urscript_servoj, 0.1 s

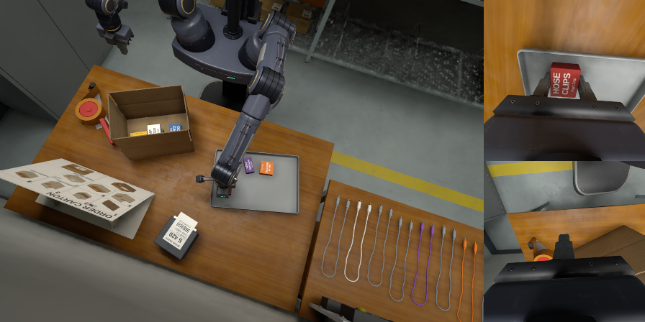R joints 14 -5 -8 126 -24 53 -9, 282 -350 1022, 1 0 -100, 0 100 0, 0. L joints -1 71 -3 54 -21 56 115, 637 185 821, 0 0 -100, -97 -23 0, 49. Torso joints 563. Base. Camera 888 269 1937, -33 -4 -94, -30 95 6
servoj([0.2505, -0.0851, -0.1461, 2.2024, -0.4227, 0.9203, -0.1610]) # right
rq_move(255) # right
servoj([-0.0125, 1.2427, -0.0578, 0.9419, -0.3608, 0.9856, 2.0025]) # left
rq_move(141) # left
set_torso([0.563])
set_base([0.000, 0.000, 0.0000])

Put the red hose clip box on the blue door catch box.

servoj([-0.0193, 1.2220, -0.0582, 0.9511, -0.3581, 0.9980, 2.0026]) # left
rq_move(146) # left
